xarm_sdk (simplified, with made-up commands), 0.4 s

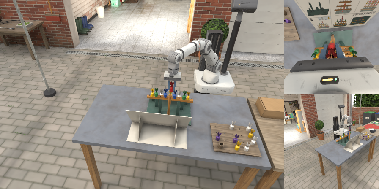R 606 -394 319, 12 0 -99, -5 -100 -1, 25. Base. Camera 1704 -461 1126, -78 -10 -62, -12 99 -1
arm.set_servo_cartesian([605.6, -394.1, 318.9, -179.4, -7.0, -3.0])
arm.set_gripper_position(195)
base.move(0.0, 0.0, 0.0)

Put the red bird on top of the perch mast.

arm.set_servo_cartesian([605.8, -399.0, 308.5, -179.7, -7.0, -3.0])
arm.set_gripper_position(135)
